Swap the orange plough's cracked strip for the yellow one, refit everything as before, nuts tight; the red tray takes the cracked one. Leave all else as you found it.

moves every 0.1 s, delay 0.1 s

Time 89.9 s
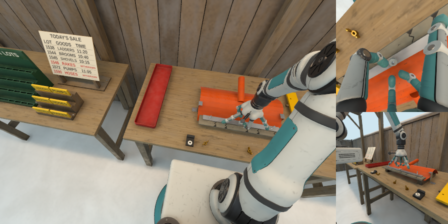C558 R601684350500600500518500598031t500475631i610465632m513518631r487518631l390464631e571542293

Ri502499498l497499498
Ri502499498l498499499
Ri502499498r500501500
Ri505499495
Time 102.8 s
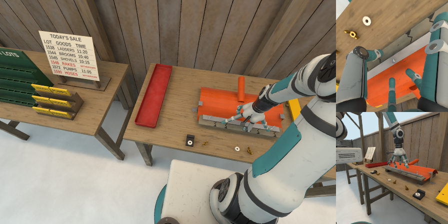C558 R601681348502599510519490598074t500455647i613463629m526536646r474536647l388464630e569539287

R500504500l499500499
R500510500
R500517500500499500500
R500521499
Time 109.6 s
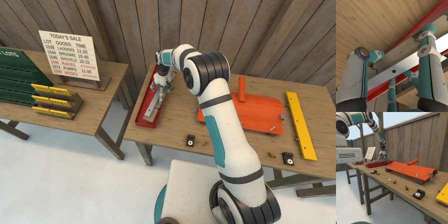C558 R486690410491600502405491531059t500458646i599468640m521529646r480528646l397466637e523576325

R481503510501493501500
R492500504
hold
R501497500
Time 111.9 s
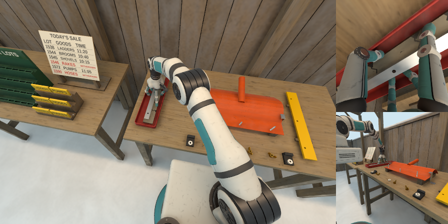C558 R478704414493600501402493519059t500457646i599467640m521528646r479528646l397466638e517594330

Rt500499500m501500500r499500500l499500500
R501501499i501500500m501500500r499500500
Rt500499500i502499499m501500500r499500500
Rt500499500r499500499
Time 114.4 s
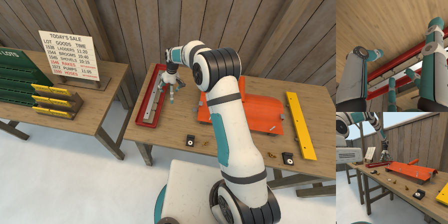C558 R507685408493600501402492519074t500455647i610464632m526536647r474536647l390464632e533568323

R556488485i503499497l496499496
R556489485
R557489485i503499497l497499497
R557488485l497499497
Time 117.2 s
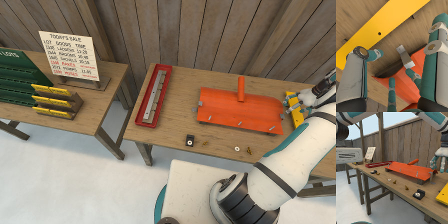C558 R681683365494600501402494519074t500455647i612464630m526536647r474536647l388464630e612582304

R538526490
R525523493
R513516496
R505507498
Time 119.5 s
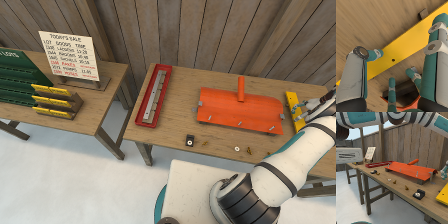C558 R694696360494600501402494519074t500455647i612464630m526536647r474536647l388464630e619600303

R502520497
R500518498
R499510499
R499504499
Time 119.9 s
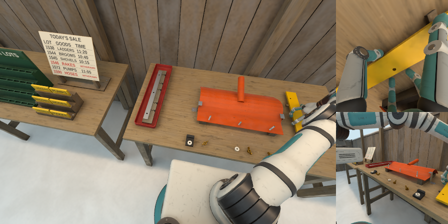C558 R695703360494600501402494519074t500455647i612464630m526536647r474536647l388464630e620605303

R499500499
hold
Rt500502500i501500499m499498500r501499500l499499499
Rt500505500m497495500r503496500
Rt500505500
Rt500505500m497496500r503496500l499500499
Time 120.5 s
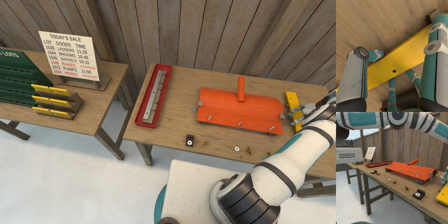C558 R695704360495600501402494519071t500457647i611464631m525535647r475535647l388463630e621606303

Rt500499500m499499500r503496500
Rt500506498m497496498r503496499
Rt500515495i499500501m492489496r507490496l502501502
Rt500524491i496501503m488483493r511485493l504502504
Rt500524490i494502505m488483492r511484492l507502506
R499496499t500524490i493502506m489482492r511483492l508502507
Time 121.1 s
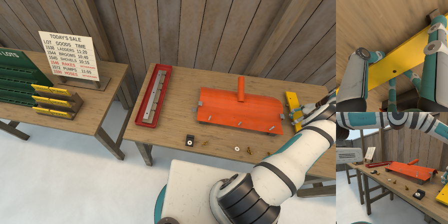C558 R695704360495600501402495519062t500460646i609465633m522532646r478532646l390465632e620606303

R498494499l508502506
R499489499i494502505m490482493r509483493l508503506
R499484500i493502506
R499484499
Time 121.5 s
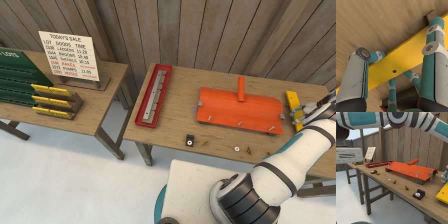C558 R695701360495600501402494519061t500460646i607465634m521531646r479531646l393465635e620604303

R499487499i492503506m491481493r509482493
R499491499
hold
hold
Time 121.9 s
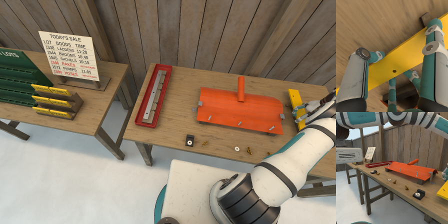C558 R695697360495600501402495519061t500460646i605466636m522531646r478531646l394465635e620601303

hold
R496492499500501500500
R491485499500503499500
R481474498500508499500i494502504m492481492r508482493
R470467495499514500500
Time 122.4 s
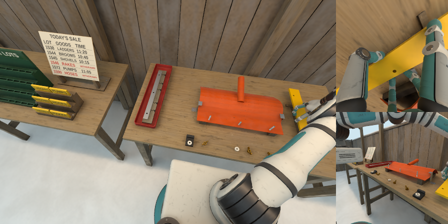C558 R692694359495600501403495523061t500460646i605466636m522531646r479531646l394466635e617592302

R460468494499519499500
R451474494499523499500
R445481493499525500500
R443488492499526500500i494502504m493480493r507481493
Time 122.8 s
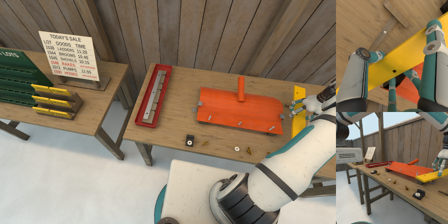C558 R674682357497600501414497552061t500460646i604466636m522531646r478531646l394466635e605568299

R442493492499527500500
R441496492499527500500
R441497492499527500500
R442498492499527500500
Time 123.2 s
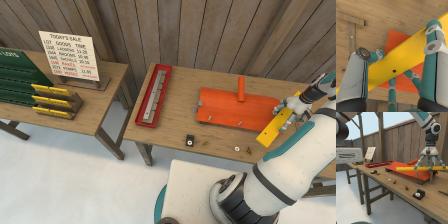C558 R652680355498600501438498579061t500460646i604466636m522531646r478531646l394466635e595556296

R442498492499528500500
R442498492500528500500
R442498492500527500500
R444499492500527500500
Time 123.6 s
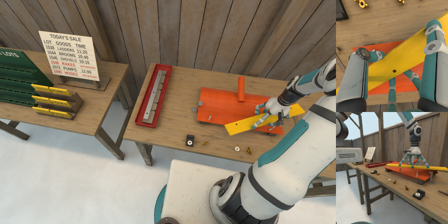C558 R627679351500600501476499597061t500460646i604466636m522531646r478531646l394466635e581546293

R449500493500525500500
R456502494500521500500i494502504m493480492r506481493
R471504495500514500500
R486504497500507501500
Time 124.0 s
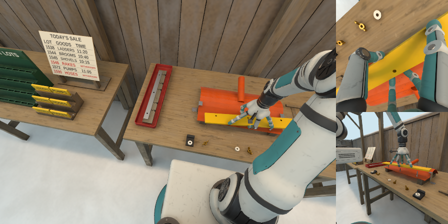C558 R603680349502600501516499599061t500460646i604466636m522531646r478531646l394466635e570540290

R496502499
hold
R500498499
R500498499500500500500
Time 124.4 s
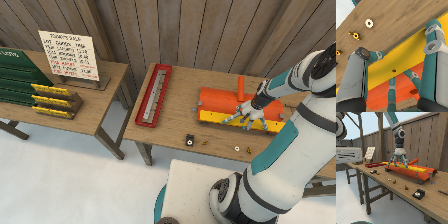C558 R600682348501600501519499598061t500460646i604466637m522531646r478531646l394466635e570540290

R500499499m494480492r505480493
hold
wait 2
R501499499
R502499498
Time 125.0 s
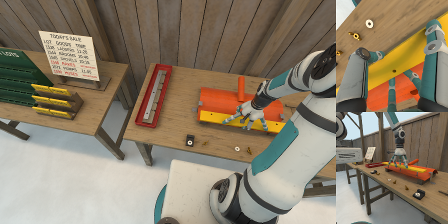C558 R600682348501600501520499598061t500460646i604466637m522530646r478531646l394465635e570540290

hold
Rm495480493
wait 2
R500499500
hold
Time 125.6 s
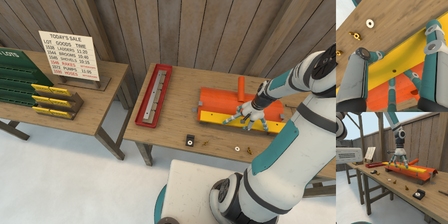C558 R601682348501600501520499598061t500460646i604466637m522530646r478530646l394465635e570540290

R500500499500500501500
R500501499
R500503500499500501500
R500504500i494503504m496480493r504481493l506502505
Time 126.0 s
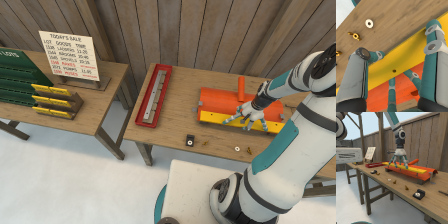C558 R601683348500600501519499598061t500460646i604466637m522530646r478530646l394465635e570541291

R500505499
R500506498
R500508498t500525490i494502504
R500510499i493502504
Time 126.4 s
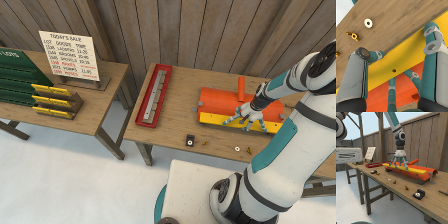C558 R601685349501600500520500598061t500459647i600468639m523529646r478530645l394465635e571542293

R499512498i493502504r503482494
R500514498i493502504r503483495
R500515497t500527489i494502503r502483496
R500516497m488486494r511487495
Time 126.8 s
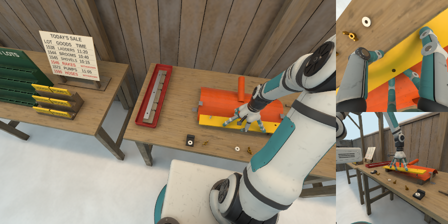C558 R601689349504600500520500598061t500457647i593470643m522528645r478529645l394464635e572543296

R501510498501500504500
R501506498t500520493i497501502m491489495r509489495l501501501
Rt500506498i499500501m498495498r501495498l500499500
Rt500499500i500499500m501499500r498499500l499499499
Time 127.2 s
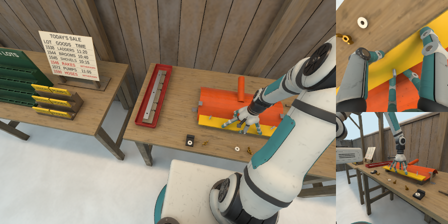C558 R600694348498600501520500598060t500458647i594470643m521530646r480530645l398467638e574546298

R500500499t500498500m502499500r497499500
Rt500499500m501500500r498500500
Rt500499500m501500500r498500500
Rt500498500i499500500m503502500r497502500
Rt500496500m503503500r496503500
Rt500497500i499500501m503503500
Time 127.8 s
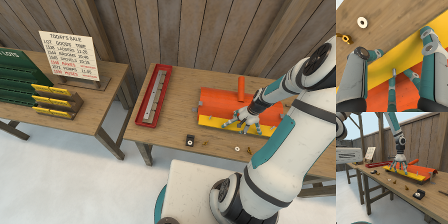C558 R601694349499600501520500598066t500455647i594470642m523531646r477531646l398466638e575546298

Rt500499500i498500501m501501500r499501500
Rt500501500
Ri498500501
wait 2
R500495499i498500501
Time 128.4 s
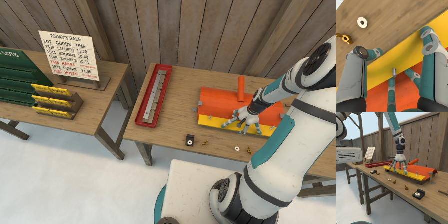C558 R601694348499600500520500598071t500453647i594470642m526533646r475533646l398466638e575546298

R500488499
R498478500500499499500i501499500m500501500r500501500l497499498
R494472503500498500500t500501499i509497494m501502500r499502500l494498495
R482476508500494500500i513496492l492498493
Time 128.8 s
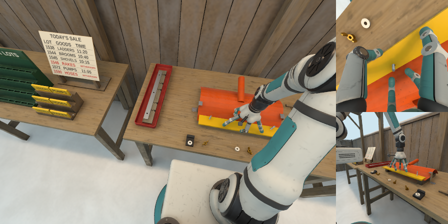C558 R600687349499600500519500598072t500453647i594469643m526533646r475533646l397466638e572544295

R470483515500489500500t500503499i518494487m499500500r501500501l491498492
R459489522500485500500t500506500m496496500r503497501
R451494526500482500500t500509500m494493500r505494501
R448497527500481500500t500511500m493491500r507491500
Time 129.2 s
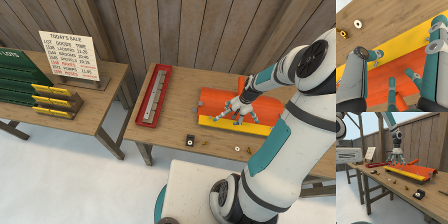C558 R585680357500600500501500600067t500457647i611464631m524533646r475533647l388464630e565541293

R448498526500482500500t500512500m494492500r507491500
R448499526501482501500t500503499i499500500m498498499r502497499l500500501
R448499526501481501500t500510496i498501502m494493497r506492497l504501504
R448500527500481501500t500502500i500500499m499499500r501498500l501500500
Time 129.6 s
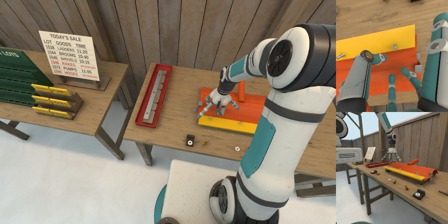C558 R562680369500600500472500596047t500468646i612463630m518525646r481525646l387463629e556543299

R448501527500481501500t500503500i501500500m499498500r502498500
R449503527500482501500t500508497i496501503m496494498r505494497l501500500
R449504526501482500500t500499501i501500499m500500501r500501501l497499497
R449505526501481500500t500502499i500500501m499498499r502498499l496499497
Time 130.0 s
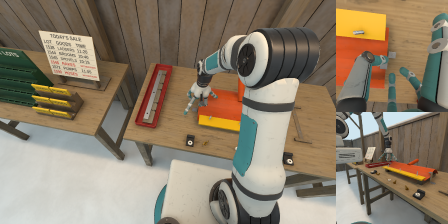C558 R539681381500600499446501584035t500475644i610464631m515521645r485520645l393465634e547548306

R449506526501481501500t500495503i503499498m502503502r497504502l494498495
R450508526500482501500l496499496
R450510526500482501500l498499498
R450510526501482501500r499501501l498499498
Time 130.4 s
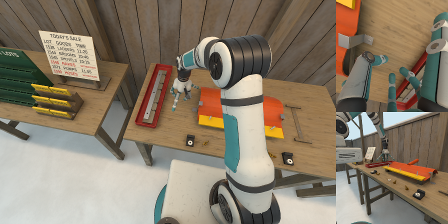C558 R513685395500600499422501563041t500471646i613463629m516523646r483523646l389464631e533560317

R450510526501482501500
R450511526501482500500l498500498
R450511526501482500500
R451510525500482501500
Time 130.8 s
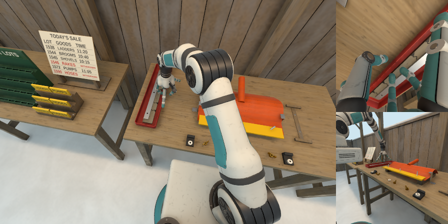C558 R493690406501600500409501542042t500471647i613463629m517523646r483524647l387463629e525571323

R456509523500484501500
R468507517501488501500
R480503510501492501500
R490500504
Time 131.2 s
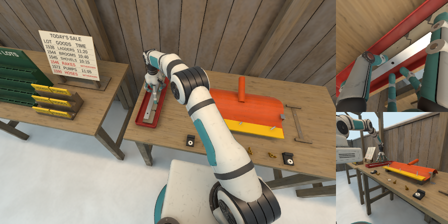C558 R477694414500600499402501521042t500471647i613463629m517523646r483524647l387464629e516591328

R497499501501499500500
hold
hold
hold
hold
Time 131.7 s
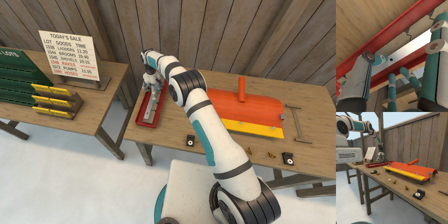C558 R474695416500600500402500519042t500471647i613463629m517523646r483524647l387464629e515594329

hold
R502498498
hold
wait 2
R501504499
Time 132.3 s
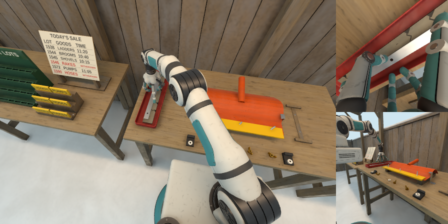C558 R475694416500600500402500519042t500471647i613463629m517523646r483524647l387464629e515594329

R501509499
R501514498
R501516498
R501513499
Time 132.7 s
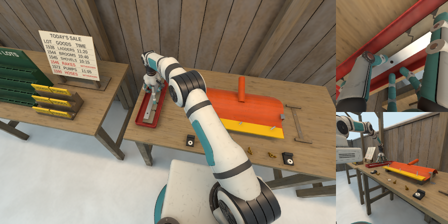C558 R475698415500600500402500519042t500471647i613463629m517523646r483524647l387464629e514596330

R501507499
hold
R501500498
hold
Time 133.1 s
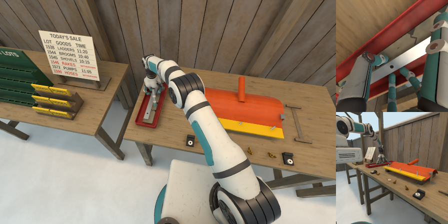C558 R475703415500600500402500519042t500471646i613463629m517523646r483524647l387464629e514599330

Rt500503500m498498500r502497500
Rt500505500m498497500r503495500
Rm497496500
Rt500505500m497496500r503495500
Rt500504500m497496500r500500499
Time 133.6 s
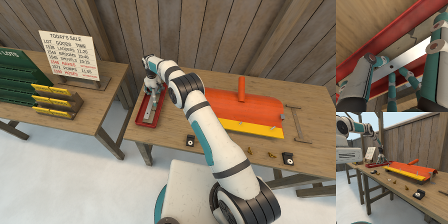C558 R475703416500600500402500519033t500476647i613463629m514520647r486520648l387464629e514599330

Rt500503499m498497499r503496498l501500501
Rt500511494i498501502m494491495r507490494l504501504
Rt500518489i495502505m490485490r511484491l506502505
R501497499t500521487i494502505m489483488r512482489l506502505
R501494499i494502505m490483490l506502505
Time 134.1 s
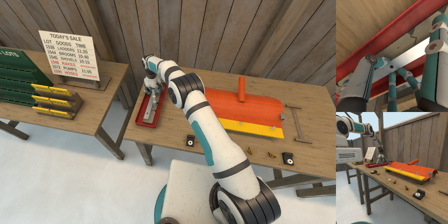C558 R475702416500600500402500519022t500482643i609465633m509517644r490517645l392465634e514599330

R501489498t500514492i494502505m494487493r508486492l506502505
R501479499t500516491i494502505m494488493r506486492l506502505
R501474499i494502505l506502504
R501477499m495488493r506487492l506502504
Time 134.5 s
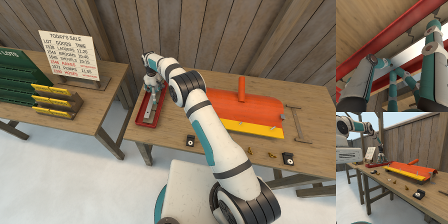C558 R475697415500600500402500519019t500481644i603467637m508515644r493515644l398467638e515596329

R501485499
Rl506502503
R501497498
hold
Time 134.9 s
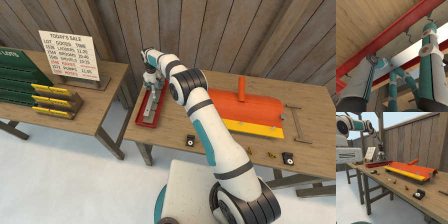C558 R475692415500600500402500519019t500481645i600468640m508515644r493515644l404469642e515592329

Rl505501502
hold
R502497498
R508495495500503500500
R517493491500506500500
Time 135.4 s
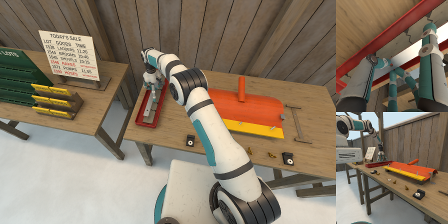C558 R476692415500600500402500520019t500481645i600468640m508515644r493515644l410471644e516590328

R530489484500510501500
R541485479500514500500
R548482475499517500500
R550482474499518500500
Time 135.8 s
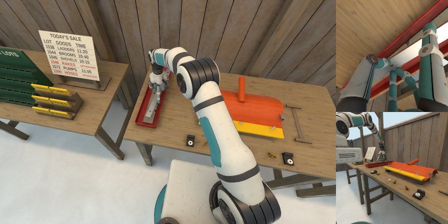C558 R487689409500600500406500534019t500481645i600468640m508515644r493515644l410471644e521578325

R551482474499518500500
R550483474499517499500
R550483474499517499500
R551483474499518499500
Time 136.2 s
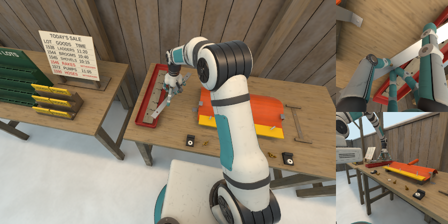C558 R509682398500600499418500558019t500481645i600468640m508515644r493515644l410471644e532561317

R551484474499518500500
R551485474499518500500
R551486474499518499500
R551486474500518499500
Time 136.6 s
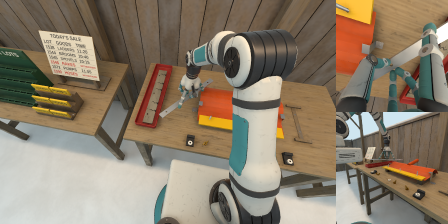C558 R534675386499600498440501580019t500481645i600468640m508515644r493515644l410471644e545548306

R551488474499517499500
R551491473499518499500
R552495473499518499500
R552498474499518499500
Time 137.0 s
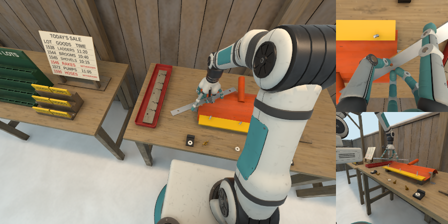C558 R553671376499600498461502592019t500481645i600468640m508515644r493515644l410471644e551543299

R552502474499518499500
R551506474499518499500
R551509474500518499500
R551511474500518499500
